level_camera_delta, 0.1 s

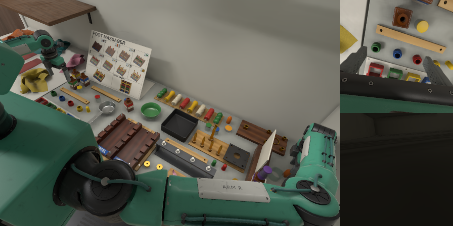R 568 703 381, 9 99 -5, -43 -1 -90, 35. L -562 652 855, 0 100 0, 92 0 -39, 110. Base. Camera 780, 5 73 69, 100 -6 0

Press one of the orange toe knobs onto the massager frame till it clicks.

R500500500502494501500 L500500500500500500500 B500500500
